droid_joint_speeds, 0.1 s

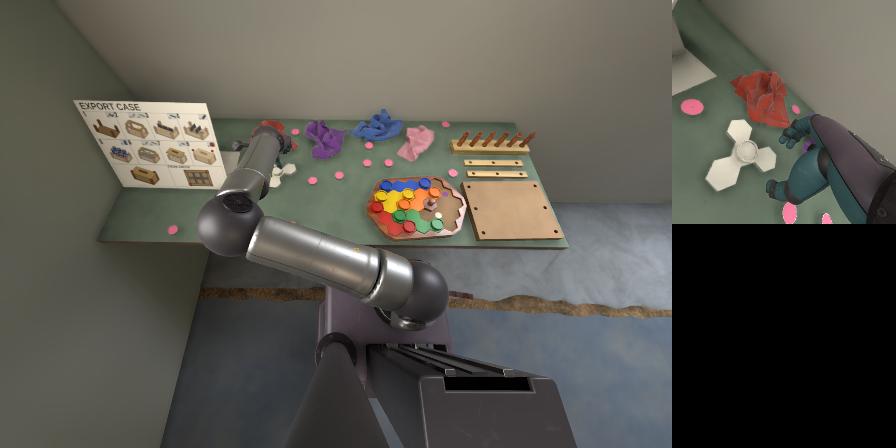R joints -75 69 -60 82 64 28 -2, 572 374 122, 1 -1 -100, 99 10 1, 55, tips 15 12 124, 23 82 125, 7 82 125, -10 40 66, -22 39 59. Torso joints 705. Base. Camera -4 164 797, 41 0 -91, 1 -100 1

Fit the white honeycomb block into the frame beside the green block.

[-0.02, 0.00, -0.01, 0.01, 0.00, 0.00, 0.01, 0.43, 0.000, 0.000, 0.000, 0.000, 0.000, 0.000, 0.000, 0.000, 0.000, 0.000, 0.000, 0.000, 0.000, 0.000, 0.000, 0.000, 0.008, 0.114, 0.01]
